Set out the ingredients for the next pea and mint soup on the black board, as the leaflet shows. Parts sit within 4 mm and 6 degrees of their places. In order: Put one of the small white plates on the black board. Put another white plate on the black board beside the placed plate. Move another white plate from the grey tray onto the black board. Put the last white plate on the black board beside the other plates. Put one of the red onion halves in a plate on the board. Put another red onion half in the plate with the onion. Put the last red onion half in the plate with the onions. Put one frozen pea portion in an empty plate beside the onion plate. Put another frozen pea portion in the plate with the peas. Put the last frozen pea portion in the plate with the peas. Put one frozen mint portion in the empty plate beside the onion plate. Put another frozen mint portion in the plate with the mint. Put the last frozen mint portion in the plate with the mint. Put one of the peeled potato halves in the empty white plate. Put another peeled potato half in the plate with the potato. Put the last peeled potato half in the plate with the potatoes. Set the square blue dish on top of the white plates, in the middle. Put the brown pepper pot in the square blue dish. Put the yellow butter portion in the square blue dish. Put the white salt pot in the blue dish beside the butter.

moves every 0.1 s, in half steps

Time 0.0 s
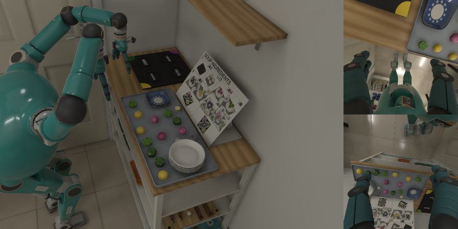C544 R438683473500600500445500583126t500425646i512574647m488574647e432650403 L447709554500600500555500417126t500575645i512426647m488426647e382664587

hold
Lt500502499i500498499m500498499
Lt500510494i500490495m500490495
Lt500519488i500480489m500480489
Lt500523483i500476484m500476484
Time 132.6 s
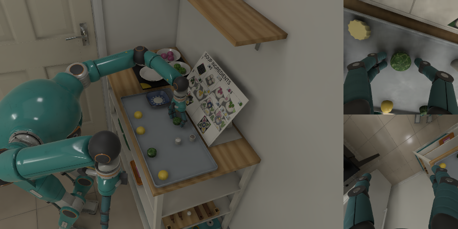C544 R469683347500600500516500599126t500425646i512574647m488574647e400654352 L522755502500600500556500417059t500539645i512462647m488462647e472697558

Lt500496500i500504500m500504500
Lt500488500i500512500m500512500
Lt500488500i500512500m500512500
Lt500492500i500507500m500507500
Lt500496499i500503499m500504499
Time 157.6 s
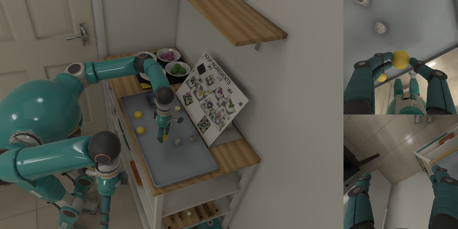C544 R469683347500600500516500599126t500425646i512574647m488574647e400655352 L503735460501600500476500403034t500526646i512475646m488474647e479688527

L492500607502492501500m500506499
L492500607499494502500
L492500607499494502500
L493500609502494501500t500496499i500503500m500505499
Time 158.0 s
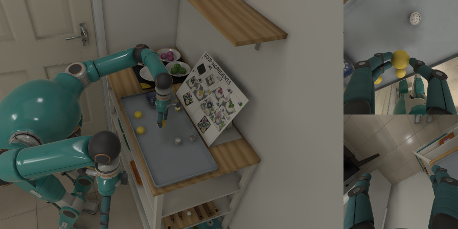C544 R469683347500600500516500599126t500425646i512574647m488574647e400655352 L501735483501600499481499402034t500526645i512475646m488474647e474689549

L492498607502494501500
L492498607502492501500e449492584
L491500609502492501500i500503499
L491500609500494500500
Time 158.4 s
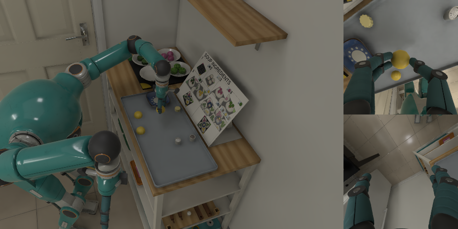C544 R469683347500600500516500599126t500425646i512574647m488574647e400654352 L500735506501600500486500401035t500526645i512475647m488474647e464688568

L491500609499494502500
L492500607502494501500
L492500607502492501500
L492500607500492500500
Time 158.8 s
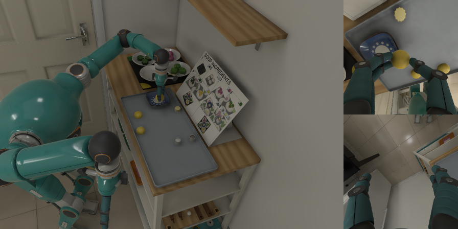C544 R469683347500600500516500599126t500425646i512574647m488574647e400655352 L498735529500600500492500400035t500526645i512475646m488474647e450688582

L491500609500494500500
L491500609502494501500
L492498607502492501500
L492498607502492501500
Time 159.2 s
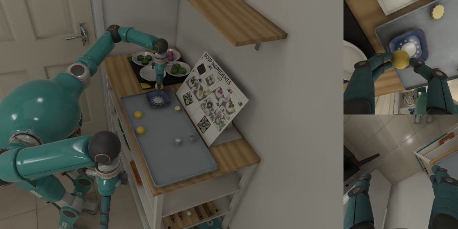C544 R469683347500600500516500599126t500425646i512574647m488574647e400655352 L497735552500600500497500400035t500526645i512475646m488474647e435687591

L491500609500494500500
L491500609500494500500
L491500609502494501500
L490502606502492501500
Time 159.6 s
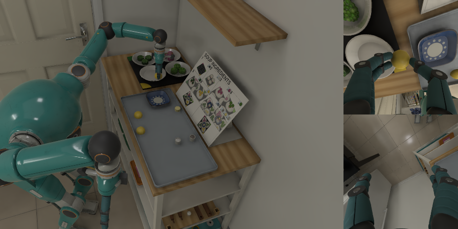C544 R469683347500600500516500599126t500425646i512574647m488574647e400655352 L495735576500600500501500400035t500526645i512475646m488474647e424685595

L490504604502492501500
L492510594500494500500
L493520578500496500500
L496530549503496499500
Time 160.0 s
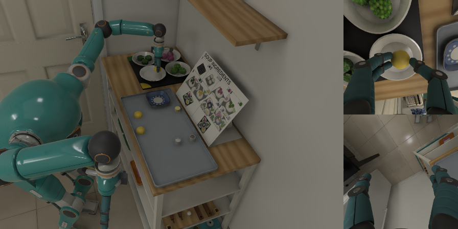C544 R469683347500600500516500599126t500425646i512574647m488574647e400655352 L494738593500600499506499400035t500526645i512475646m488474647e419684596

L499532523
L500522506
hold
L500500500
hold
L500502500
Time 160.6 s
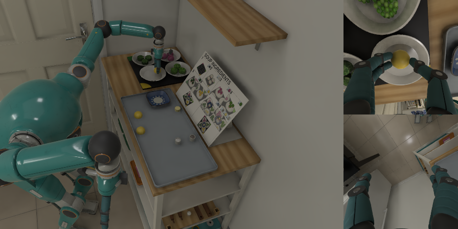C544 R469683347500600500516500599126t500425646i512574647m488574647e400655352 L494742596500600500507500400035t500526645i512475646m488474647e419684596

L502516501
L504532501
L503536499
L501528498
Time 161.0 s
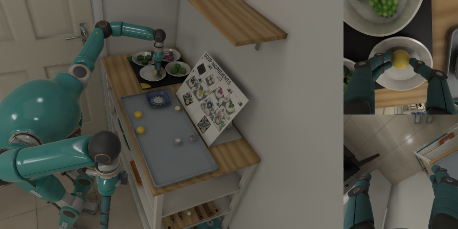C544 R469683347500600500516500599126t500425646i512574647m488574647e400655352 L494748596500600500507500400035t500526645i512475646m488474647e420684596

L500516500
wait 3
Lt500498500i500501500m500502500
Lt500499500i500501500m500501500
Lt500501500i500498500m500498500
Lt500503500i500497500m500497500
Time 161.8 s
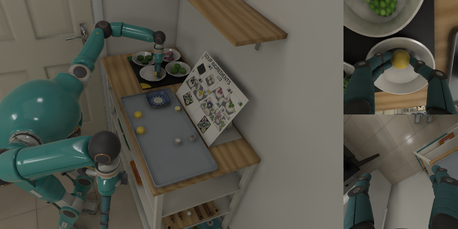C544 R469683347500600500516500599126t500425646i512574647m488574647e400655352 L494750596500600500507500400036t500527646i512475647m488473647e420685596

Lt500504500i500496500m500496500
Lt500505500i500495500m500496500
Lt500503500
hold
hold
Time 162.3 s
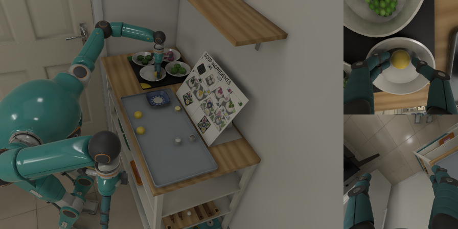C544 R469683347500600500516500599126t500425646i512574647m488574647e400655352 L494750596500600500507500400046t500532646i512469647m488469647e420685596

hold
L500484500500498500500
L501458498
L496440482500492500500
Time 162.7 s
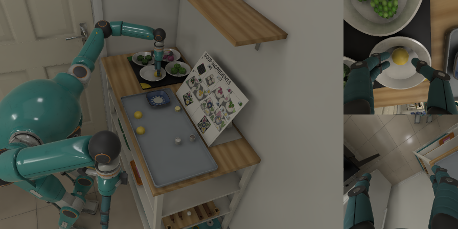C544 R469683347500600500516500599126t500425646i512574647m488574647e400655352 L494746596500600500508500400046t500532646i512469647m488469647e419684596

L488438454500486500500
L481450424498482499500
L477472406497480501500
L476490397499480502500
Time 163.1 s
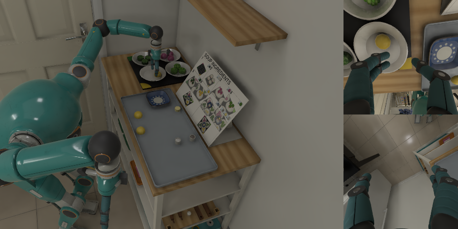C544 R469683347500600500516500599126t500425646i512574647m488574647e400654352 L490736582500600500520500402046t500532646i512469647m488468647e417683596

L474498394500480500500
L474500394498478499500
L474500394497478501500
L474500394497480501500
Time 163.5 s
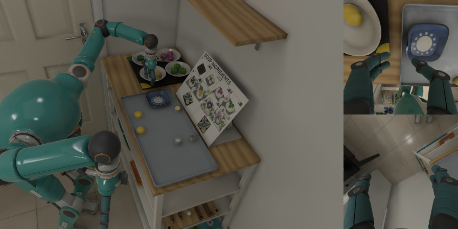C544 R469683347500600500516500599126t500425646i512574647m488574647e400654352 L483735556500600500536500407046t500532646i512469647m488468647e419683595

L474500394498480499500
L474500394498478499500
L474500394497478501500
L474502394497480501500e572514474
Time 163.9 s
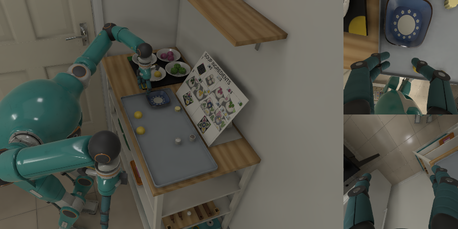C544 R469683347500600500516500599126t500425646i512574647m488574647e400654352 L477735534500600500550500413046t500532646i512469647m488468647e430686593

L474502394497480501500e577510467
L474506401500480500500
L478516415499482502500
L486526436497484501500
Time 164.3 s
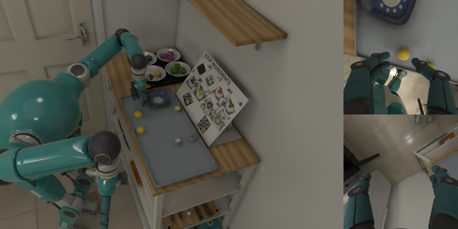C544 R469683347500600500516500599126t500425646i512574647m488574647e400654352 L473737516500600500560500420046t500532646i512469647m488468647e446689585

L493534464498488499500
L496530486498492499500
hold
hold
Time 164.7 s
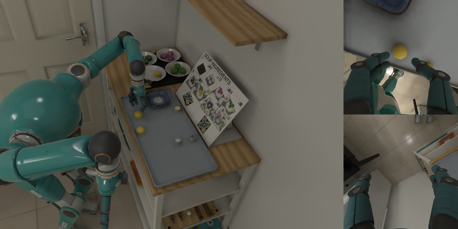C544 R469683347500600500516500599126t500425646i512574647m488574647e400654352 L471742511500600499565499424046t500532646i512469647m488468647e450691583

hold
hold
L499518502t500507500i500493500m500493500
L497536501502500501500
L497546501
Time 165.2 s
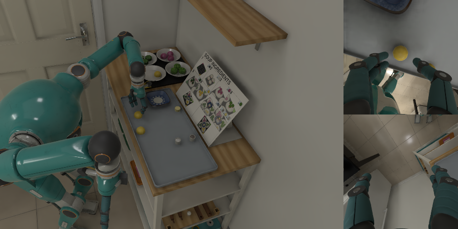C544 R469683347500600500516500599126t500425646i512574647m488574647e400654352 L471746511500600500565500424055t500537646i512464647m488464647e450692583

L500546500
L500538500500502500500
L500528500
L500516500
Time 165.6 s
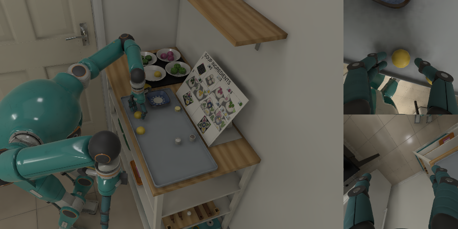C544 R469683347500600500516500599126t500425646i512574647m488574647e400654352 L471754511500600500564500423060t500539646i512462647m488462647e451695583

hold
hold
hold
Lt500491500i500508500m500509500
Lt500488500i500512500m500512500
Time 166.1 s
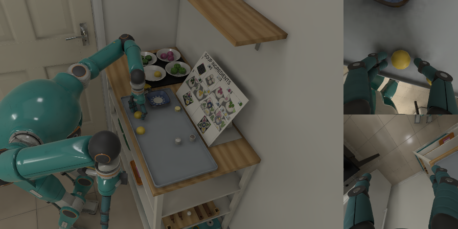C544 R469683347500600500516500599126t500425646i512574647m488574647e400654352 L471755511500600500564500423052t500535646i512465647m488465647e451695583

Lt500488500i500512500m500512500
Lt500498499i500501499m500502499
Lt500494499i500504499m500505499
Lt500493498i500504499m500506498
